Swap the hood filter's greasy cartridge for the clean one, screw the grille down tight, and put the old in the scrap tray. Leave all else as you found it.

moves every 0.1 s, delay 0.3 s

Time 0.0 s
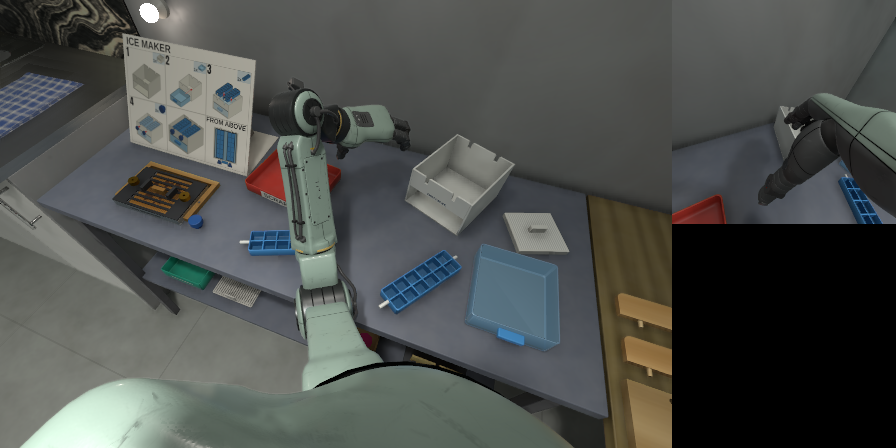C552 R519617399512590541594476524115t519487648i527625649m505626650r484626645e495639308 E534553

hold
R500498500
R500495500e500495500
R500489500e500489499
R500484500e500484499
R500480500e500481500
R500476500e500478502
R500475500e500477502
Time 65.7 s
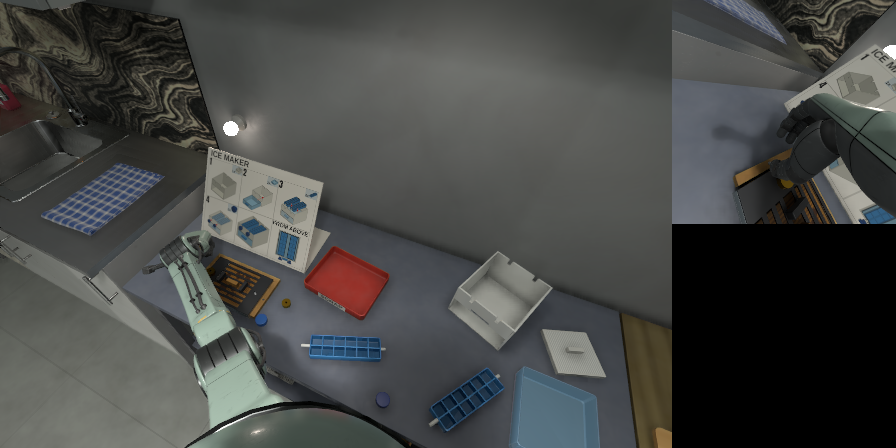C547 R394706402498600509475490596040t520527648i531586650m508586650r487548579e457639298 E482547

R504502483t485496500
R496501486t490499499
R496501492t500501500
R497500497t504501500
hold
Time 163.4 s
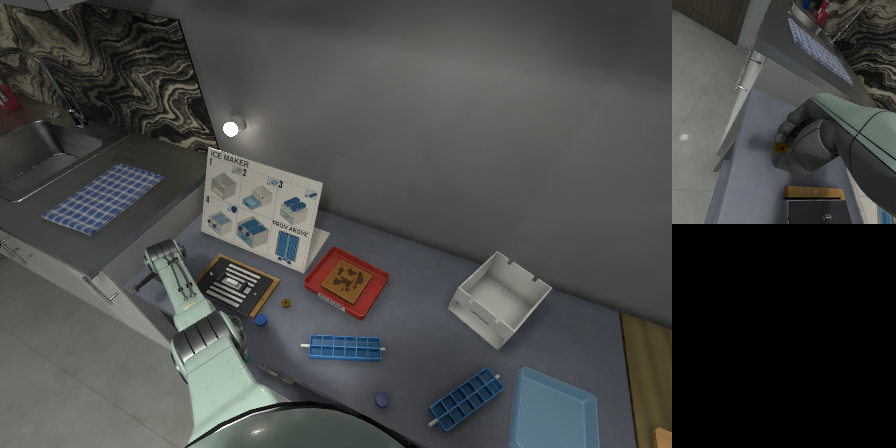C547 R373710386500600500430500571017t519538649i531573650m508575650r486550570e450631302 E482547

R534488511499483500500
R534491511499483500500
R532495510500484500500
R528498508500486500500
R521500506499490500500
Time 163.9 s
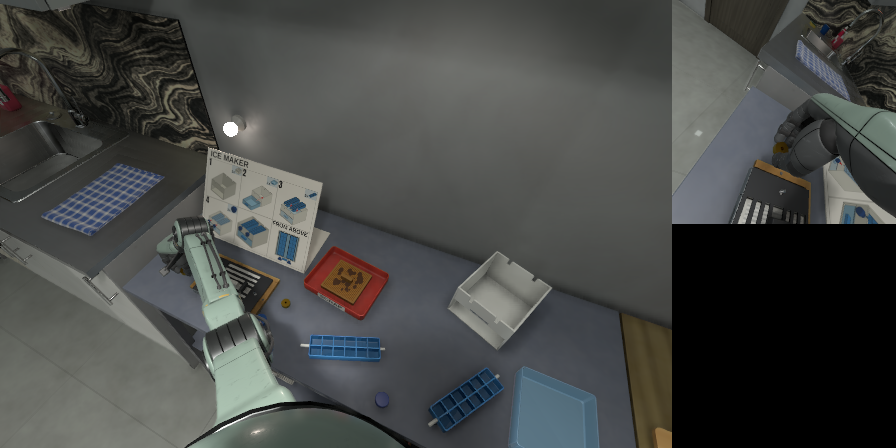C547 R386699390500600501415499553017t519538649i531573650m508575650r486551568e460636305 E482547

R514502504499493500500
R508503503500496499500
R504503502500498499500
hold
R501501500
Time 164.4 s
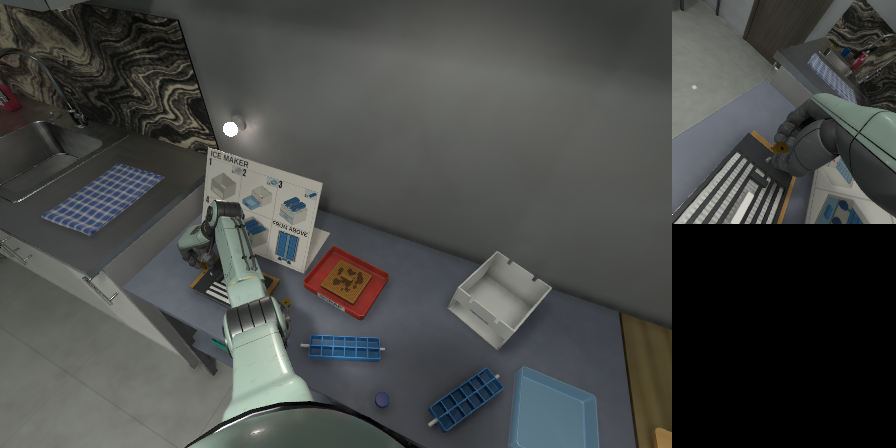C547 R401698394499600500404499529017t519538649i531573650m508575650r486551568e466632312 E482547

hold
R500501500
Rt503515495
hold
hold
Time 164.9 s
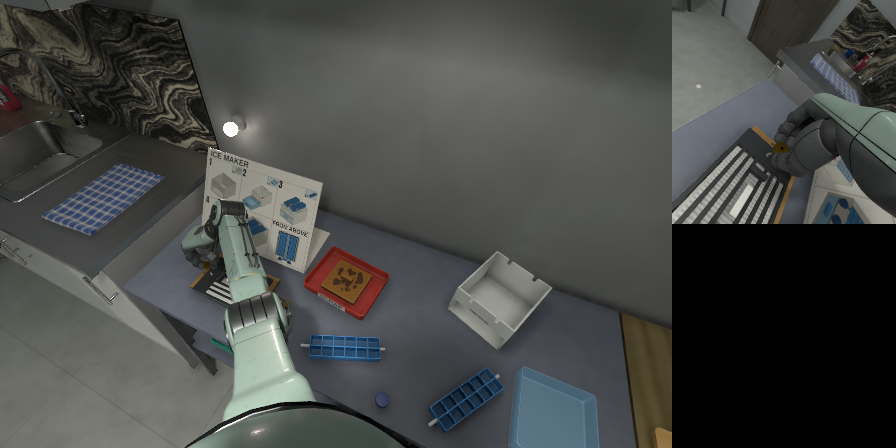C547 R402699395500600500404500527017t519538649i531573650m508575650r486551568e467631313 E482547

R499507498
R498513497499500500500
R499513498
R500509500
R500508500
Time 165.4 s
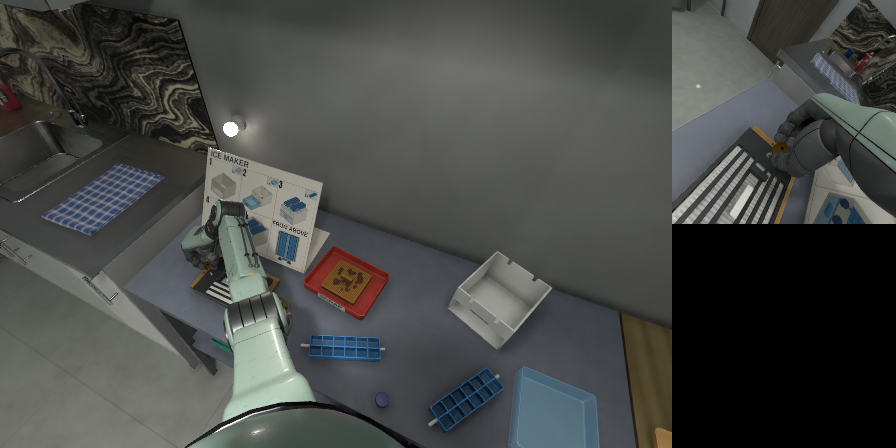C547 R402700395500600501404500527017t520538648i531573650m508575650r486551568e466631313 E482547

R500506500
R500504500
R500503499
hold
hold
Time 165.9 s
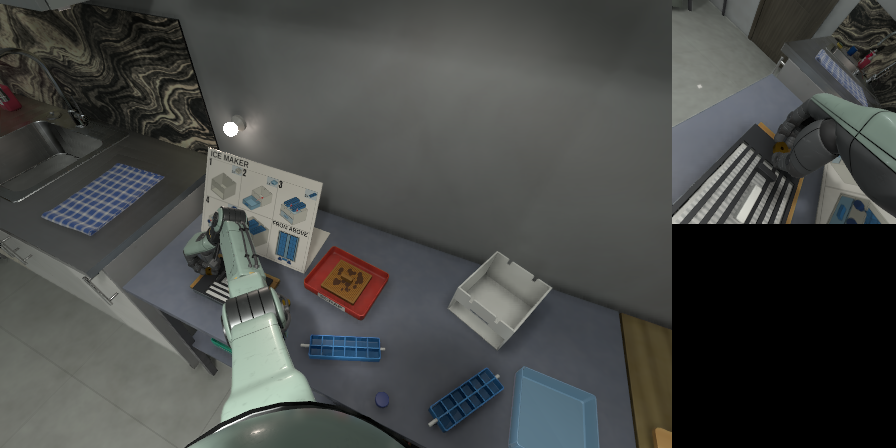C547 R402706394500600500404500527017t520538648i531573650m508575650r486551568e466629314 E482547

R500501500500505500500
R500501500501511500500
R500500500501518500500
R500501500500524500500t501515496i498492497
R500501500500527500500
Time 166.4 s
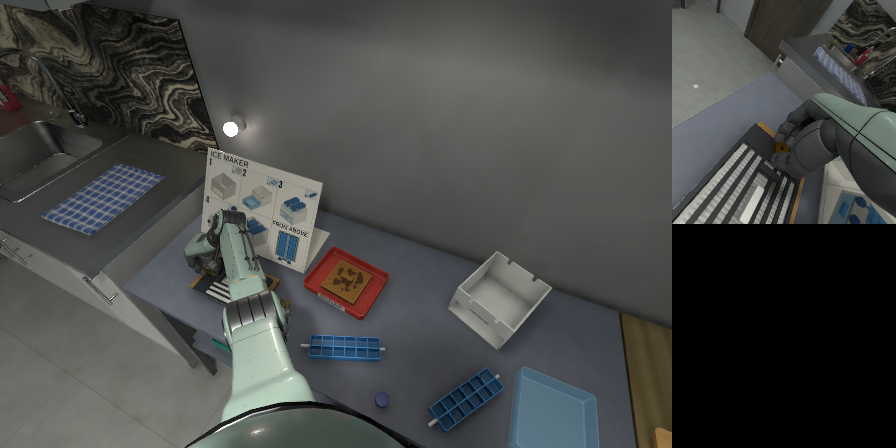C547 R402706394499600500405500532017t520538648i531573650m508575650r486551568e466630313 E482547

R500500500500528499500
R500500501500528499500
R500501500500527500500
R500500500501527500500
R500500500501527499500
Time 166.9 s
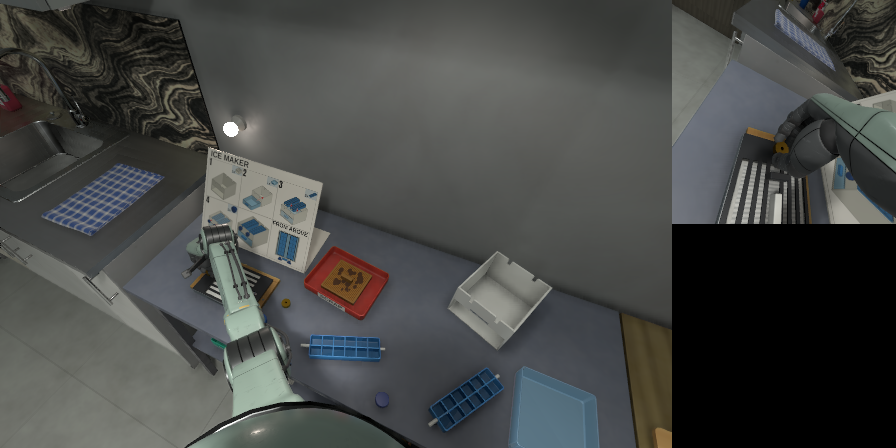C547 R402706394500600500431500572017t519537648i531572650m508575650r486551568e467642301 E482547

R500501500500527499500
R500501500500527500500
R500500500500528500500
R500500500500529500500
R500501500500528500500t502513497i499493498m499494498
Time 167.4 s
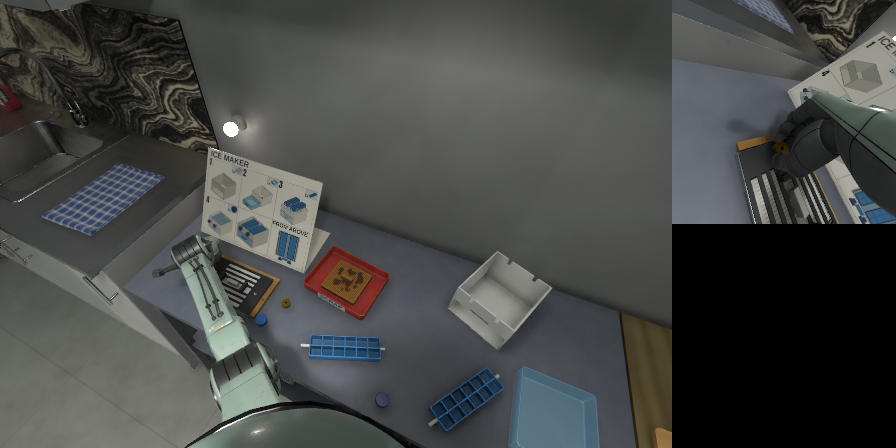C547 R402706394500600500476500597017t519537648i531572650m508575650r486551568e462644295 E482547

R501500500500519499500t501505499i499497499m500498499
Rt500500499i500501500m500501500
Rt500499500
R501500500500500500500i500501500m500501500
Rt500499500i500501500m500501500
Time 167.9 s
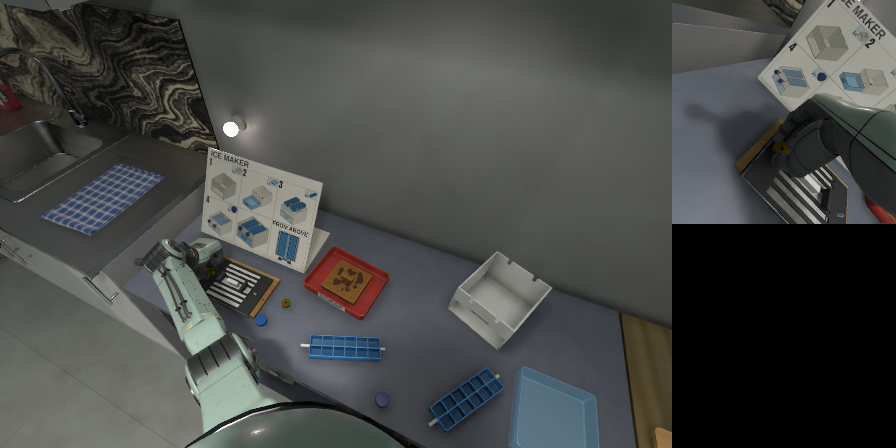C547 R402706394500600501520499598018t520537649i531573650m508575650r486551568e454639296 E482547

Rt500498500i500502500m500503500
Rt500497500i500503500
Rt500498500
Rr500500501
Ri499502500r500498505
R501500496502500500500t500497500i499505500m500504500r500499506
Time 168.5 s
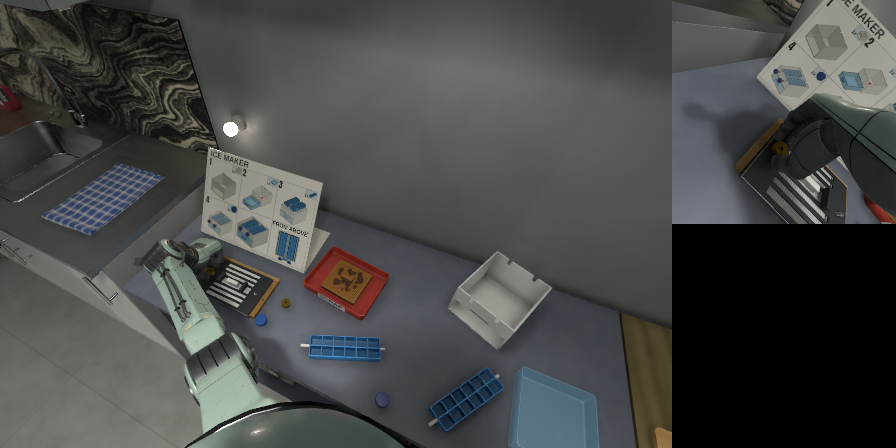C547 R402706394500600501520499598024t519534649i531576650m508578650r486551568e454639296 E482547

R503499492505500499500t500494500i500508500m500507500r500499506
R504498493506500499500i500506500r500499506
R504497498506500499500i500504500r500499506
R509499509504500499500i500501500r500499504
R514500519
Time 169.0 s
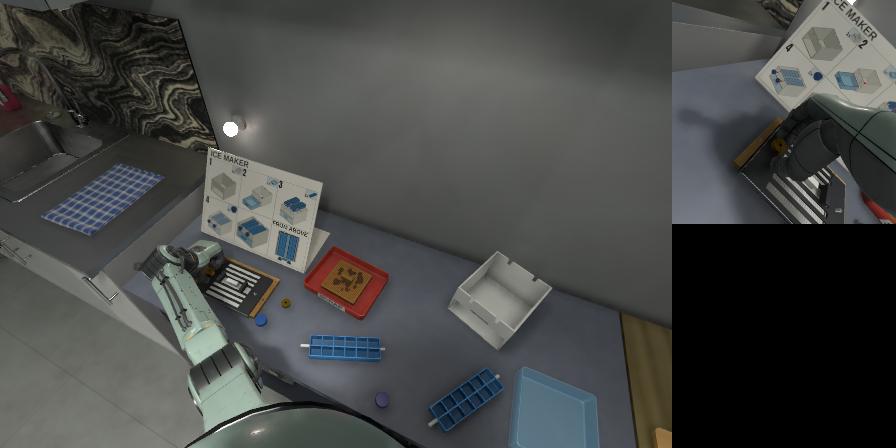C547 R403706392501600505520495598036t519529649i531584650m508584650r486550574e455642293 E482547

R499500518
R475500510r500500501
R465499507501500500500
R476498514t508505500
R492499514t506508500
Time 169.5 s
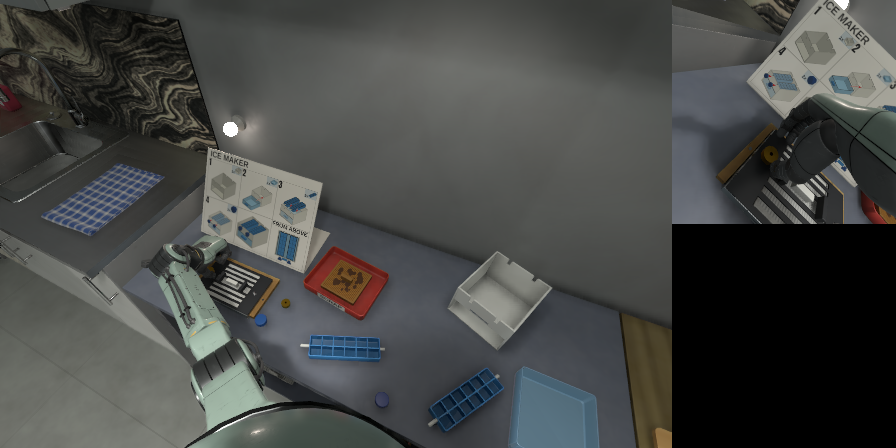C547 R404706398502600509520490598043t515525649i531586650m508586650r487549579e455641294 E482547

R503500498t502502500
R507500482t499500500
R507499475
R510500478
R520501493
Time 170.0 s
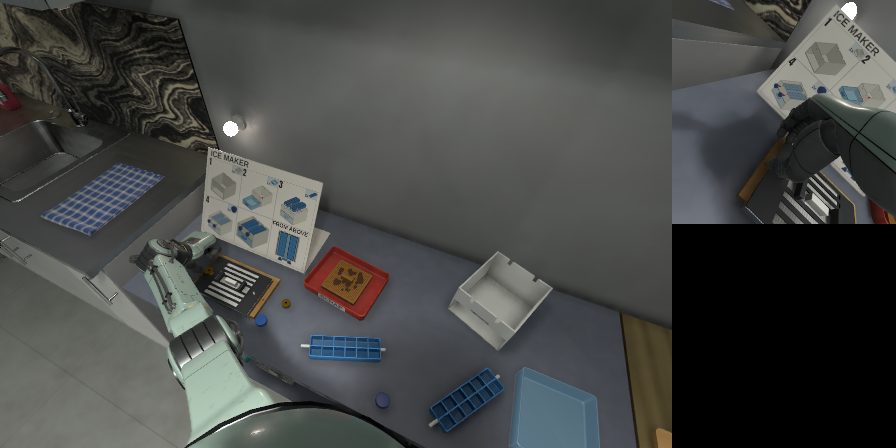C547 R397706401502599510520490597040t521528649i531586650m508586650r486549580e448632300 E482547

R529502506
R521500512
R505500511
R482499508
R465500504
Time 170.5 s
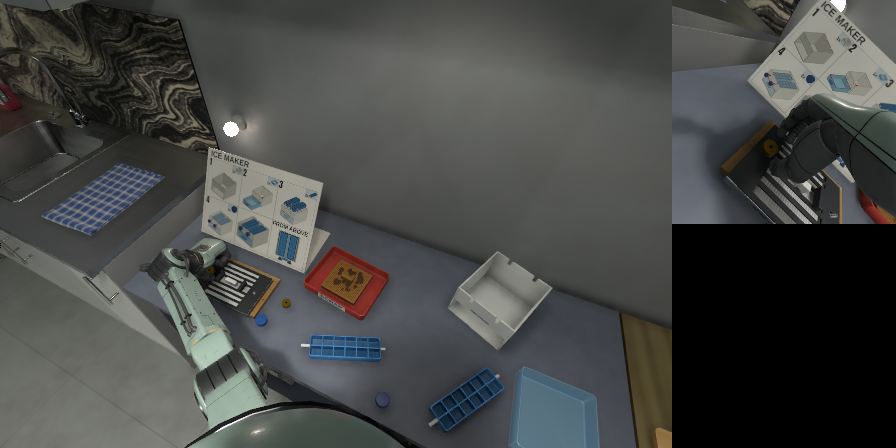C547 R407706396502599510520489597040t520527649i531586650m508586650r486549580e457644292 E482547

R467499508
R482499517t508506500
R497500510t504505500
R505500492t501501500
R507500479
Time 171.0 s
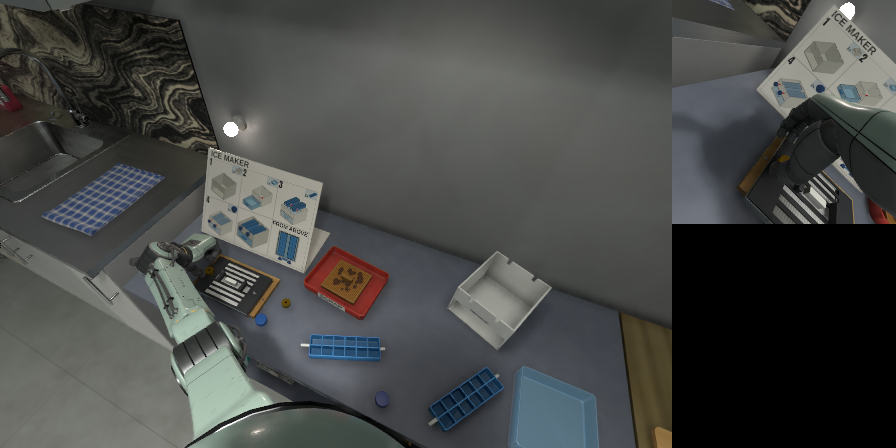C547 R397706401502599510520489597043t518525649i531586650m508586650r486549580e449634299 E482547

R507499475t498499500
R512500483
R524501498
R528501509
R517500512
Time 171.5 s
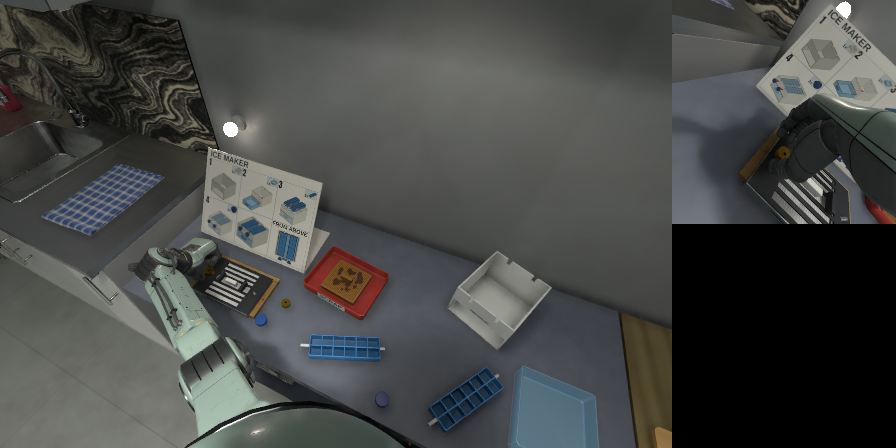C547 R399705395501599511520489597040t520527649i531586650m508586650r486549580e452639295 E482547

R498499510
R475499506
R463500505
R471499511
R488499517t506507500
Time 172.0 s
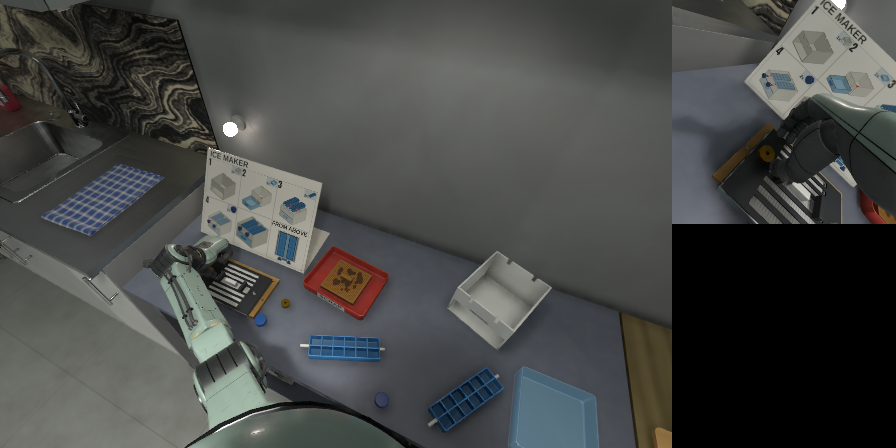C547 R405706398502599510520490597041t518526649i531586650m508586650r486549580e456642294 E482547

R501500505t502503500
R506499488t500501500
R507500476t499499500
R507500475
R516500487
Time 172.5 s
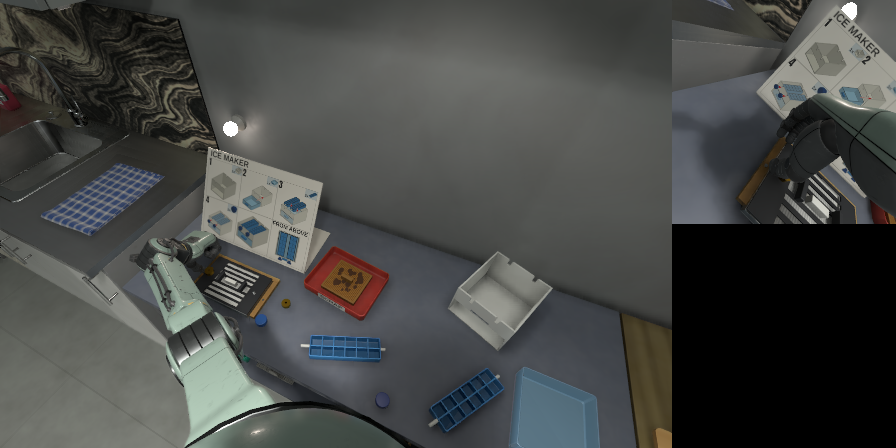C547 R397706401502599510520490597039t521528649i531586650m508586650r486549580e447630301 E482547

R528501502
R526501510
R512500512
R490499510
R469500505
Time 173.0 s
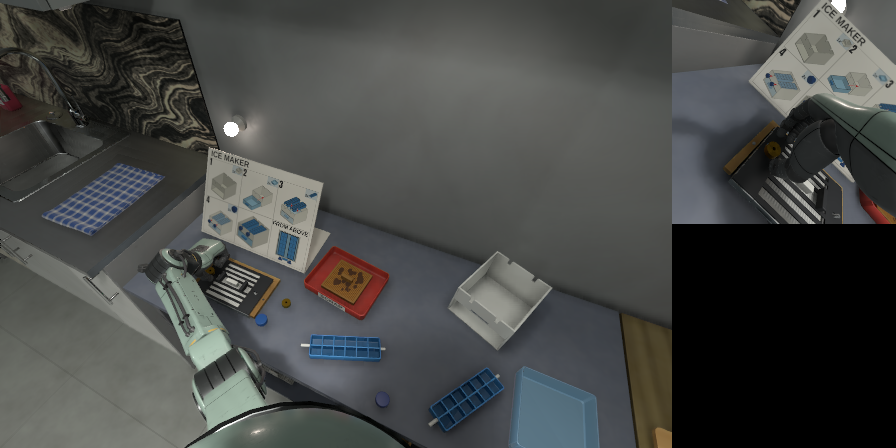C547 R407706395502599511520489597041t519527649i531586650m508586650r486549580e457644292 E482547

R463500506
R474499513t510504500
R489499514t509508500
R496500494t502503500
R499498476t499500500
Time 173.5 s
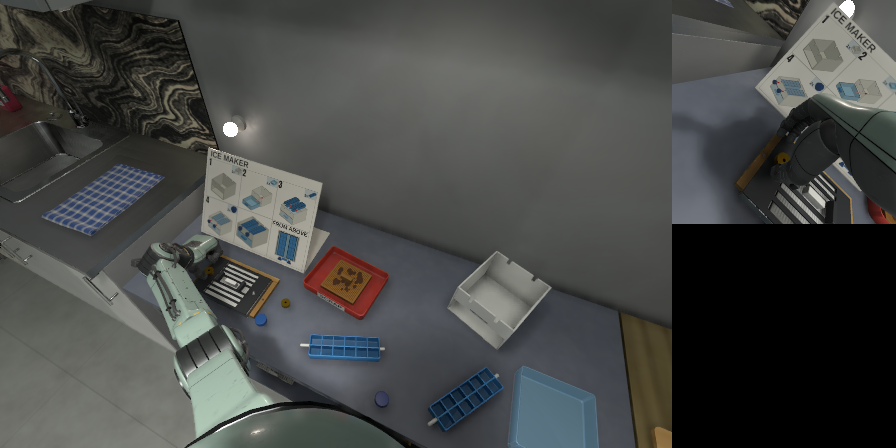C547 R397706400502599510519489598045t517522649i531586650m508586650r486549580e450635299 E482547

R512499475
R524500483
R523502491
R512502497
hold
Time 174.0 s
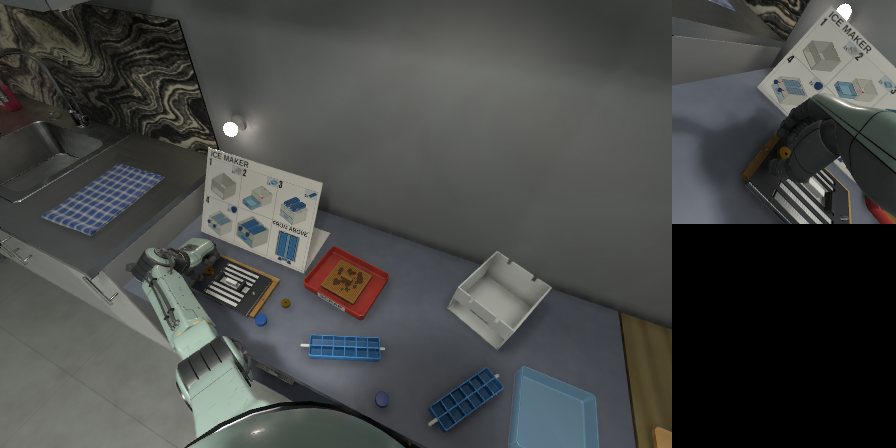C547 R399705395502599511520489597041t520527649i531586650m508586650r486549580e451639295 E482547

hold
hold
R501499500
R503500502
R509501511
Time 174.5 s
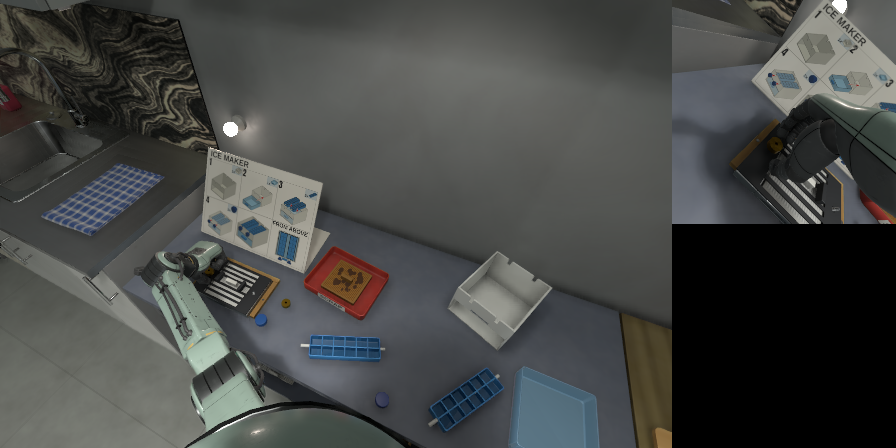C547 R403706393502599511520489597041t520526649i531586650m508586650r486549580e456644291 E482547

R512501519
R494500515
R472500507
R467499507
R479498515t507506500
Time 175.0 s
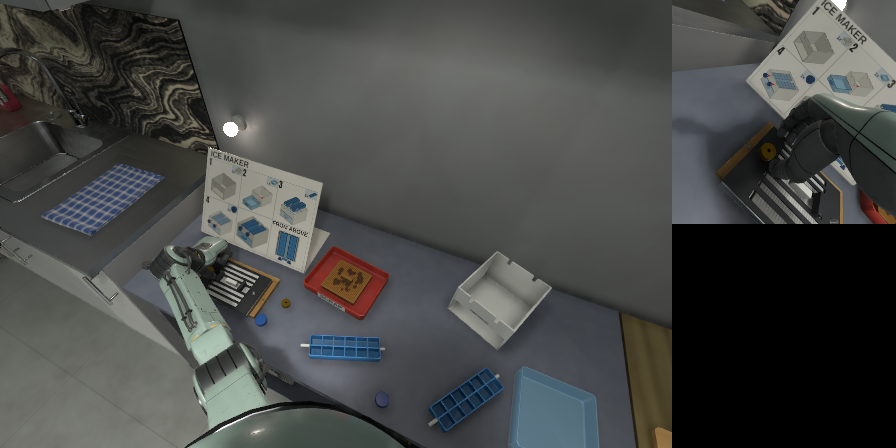C547 R406706398502599510520490597041t520526649i531586650m508586650r486549580e457643294 E482547

R494499512t505508499
R504500496t501503500
R507500481t499500500
R507499475
R510500479
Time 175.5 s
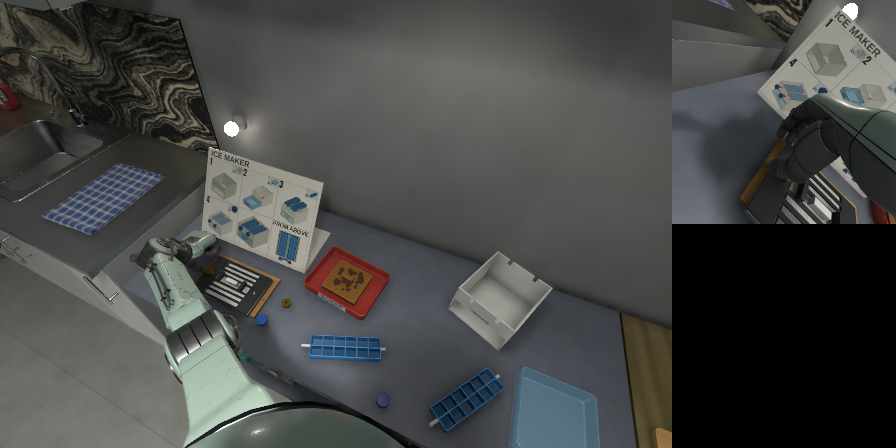C547 R397706402502599510520490597040t520527648i531586650m508586650r486549580e447630302 E482547

R522501494
R529501507
R520501512
R502500511
R480499508
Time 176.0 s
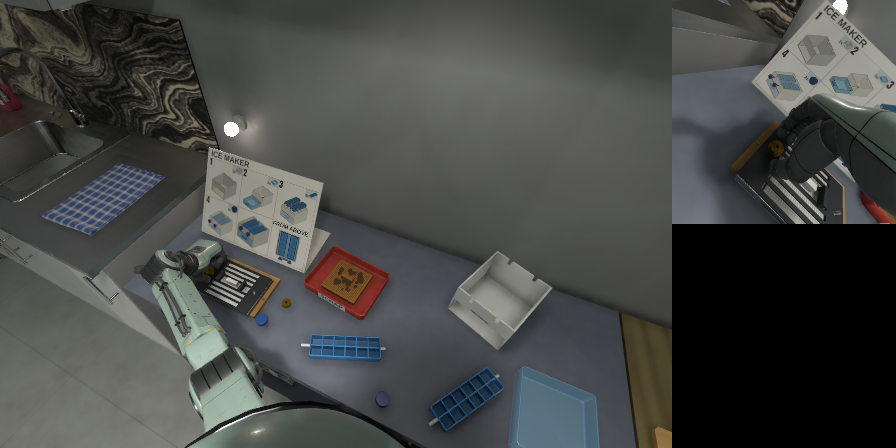C547 R403706394502599511520489597040t519527649i531586650m508586650r486549580e456643292 E482547

R465500504
R468499508t505501500
R483499517t508506500
R498500510t504505500
R505500492t501501500
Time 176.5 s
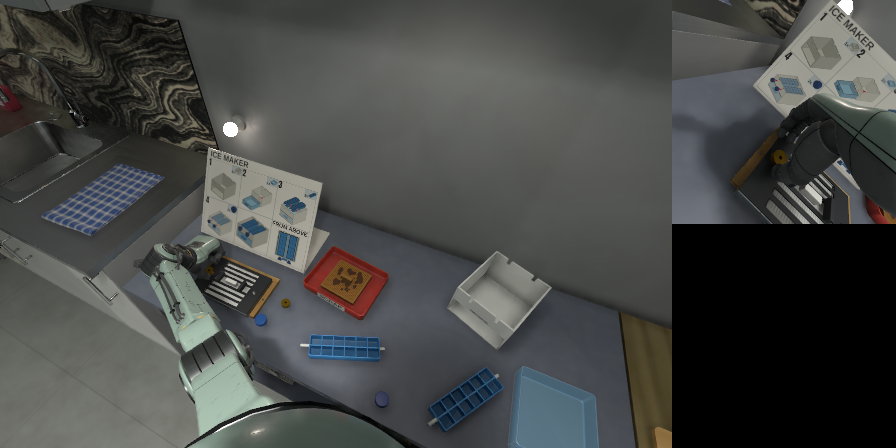C547 R398706399502599510520490598046t515521649i531586650m508586650r486549580e451637298 E482547

R507499479t499500500
R507498475
R513500482t498499500
R524502498
R527502509
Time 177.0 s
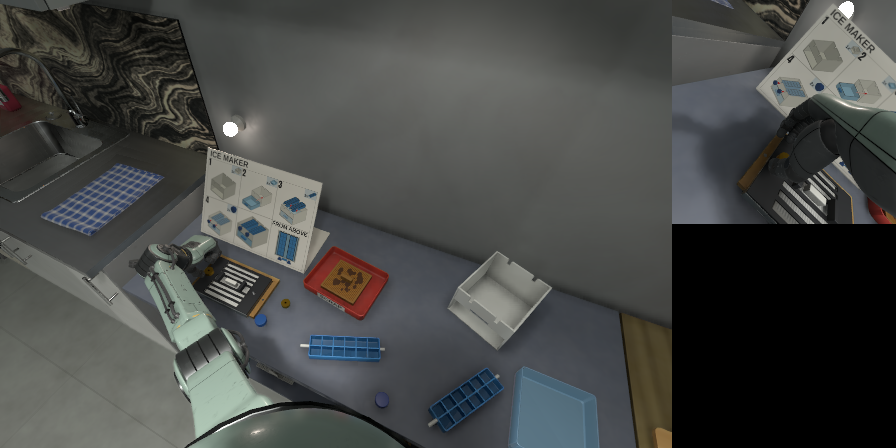C547 R398705397502599511520489597040t520527649i531586650m508586650r486549580e450636297 E482547

R517500512
R499499510
R477499506
R464500504
R470499511
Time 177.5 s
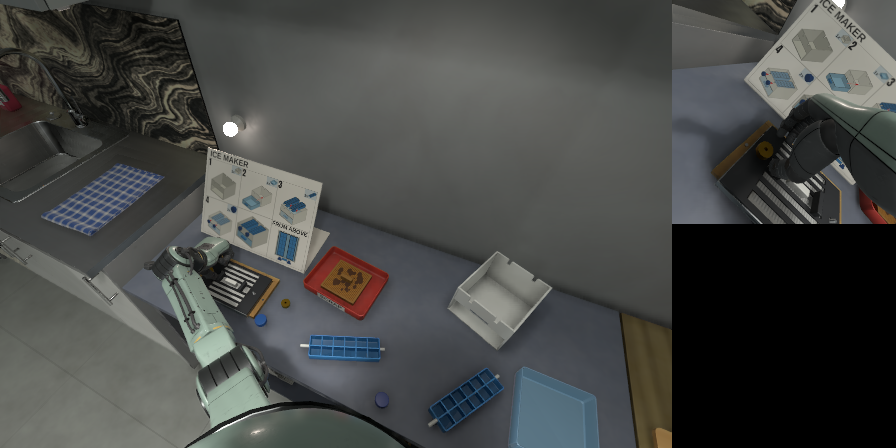C547 R407706397501599510520490597041t520527649i531586650m508586650r486549580e457644293 E482547

R486499518t506507500
R500500506t502503500
R506499488
R507499477
R507499476t498499500
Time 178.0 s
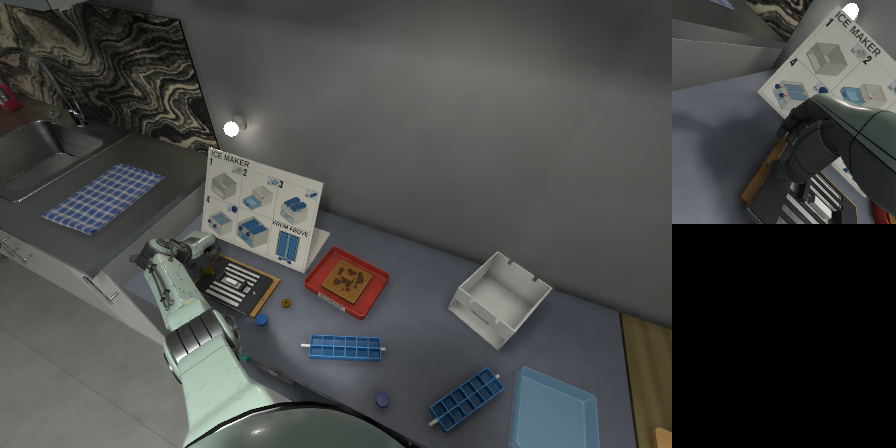C547 R397706403502599510520489597041t520527649i531586650m508586650r486549580e447629302 E482547

R514501486
R527502500
R527501509
R514500512
R493499510
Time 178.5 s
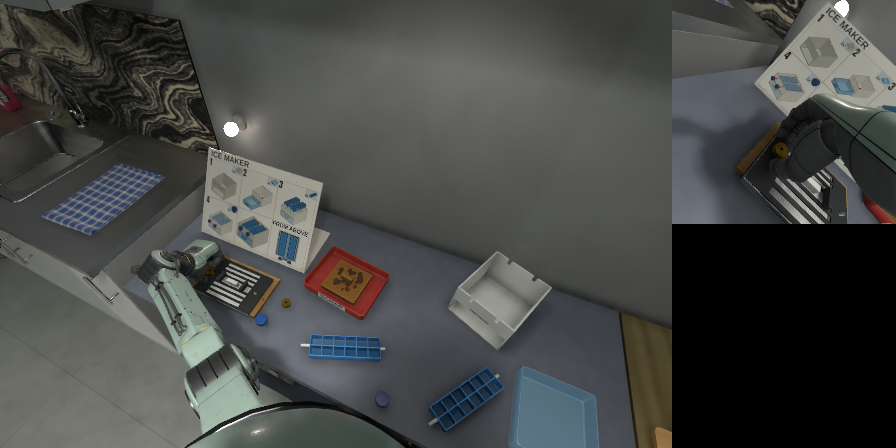C547 R403706394502599511520489597040t520527649i531586650m508586650r486549580e454642293 E482547

R472499506
R464500505
R473499512t506503500
R490499517t506507500
R502500503t502503500
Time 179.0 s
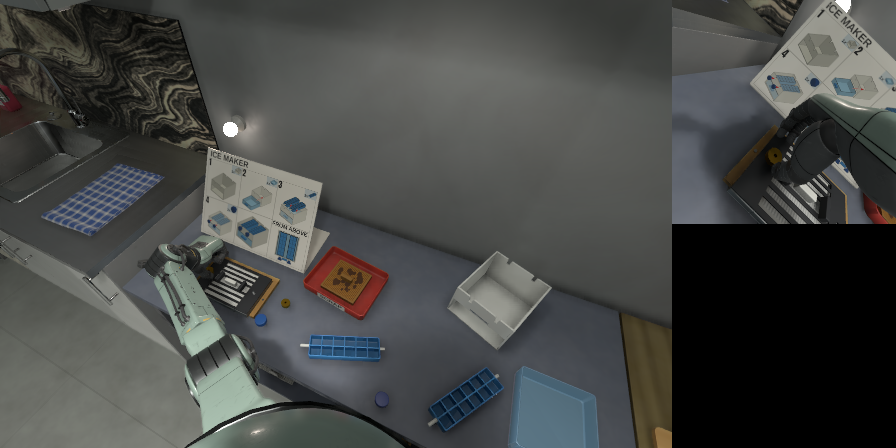C547 R401706399502599510520490598046t513521649i531586650m508586650r486549580e453639296 E482547

R506499485t500501500
R507499476t499499500
R508499476
R517501488
R528502503
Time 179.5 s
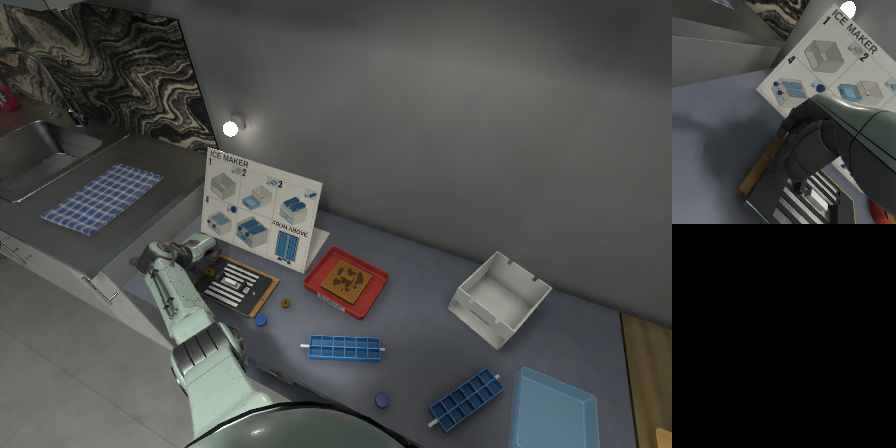C547 R398706398502599510520489597039t521528649i531586650m508586650r486549580e449634299 E482547

R524501511
R510500512
R489499509
R470500505
R464499506
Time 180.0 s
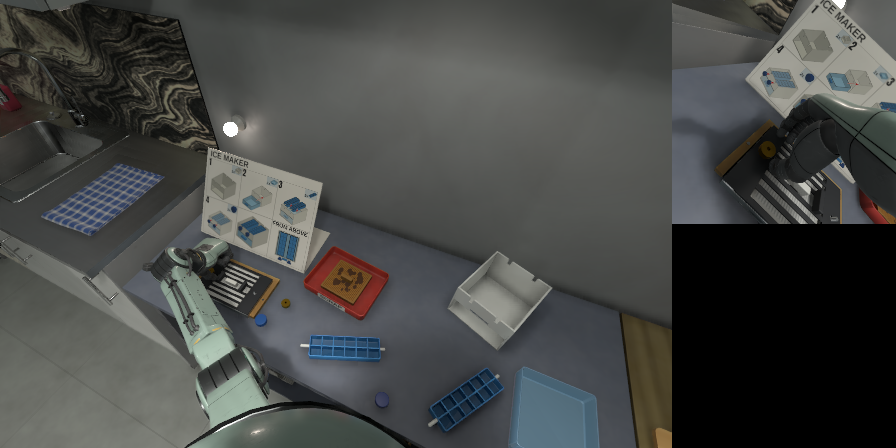C547 R407706396501599510520489597041t520527649i531586650m508586650r486549580e457644292 E482547

R476498514t508505500
R492499515t506508499
R503500499t502503500
R506499483t499500500
R507500475
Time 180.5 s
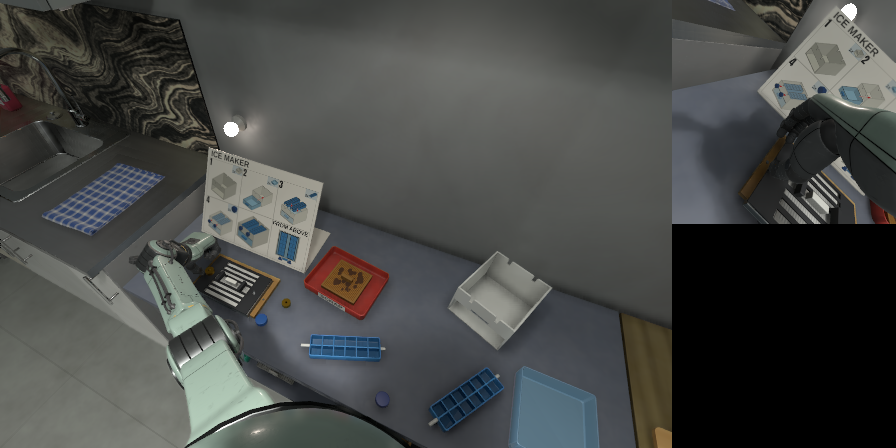C547 R397706401502599511520489597043t519525649i531586650m508586650r486549580e448631301 E482547

R509500478t497498500
R519501491t499499500
R529501505
R523501511
R507500511
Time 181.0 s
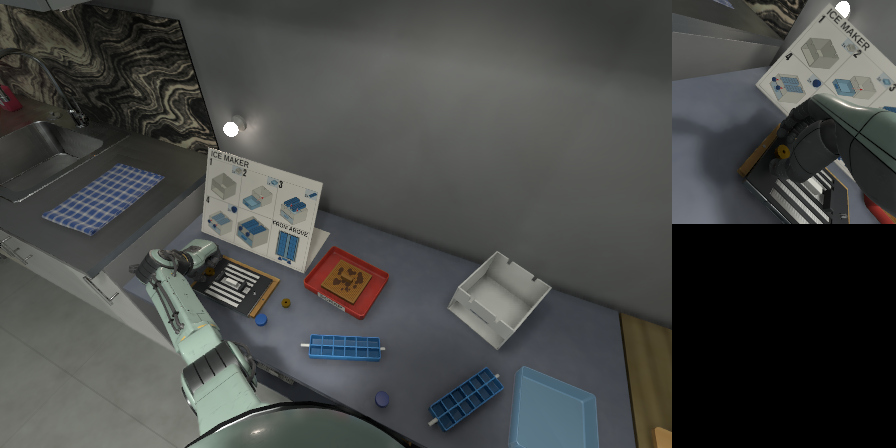C547 R400706394501599511520489597040t519527649i531586650m508586650r486549580e453641294 E482547

R484499509
R466500505
R465499507t504500500
R479499515t511506500
R492500511t507508500
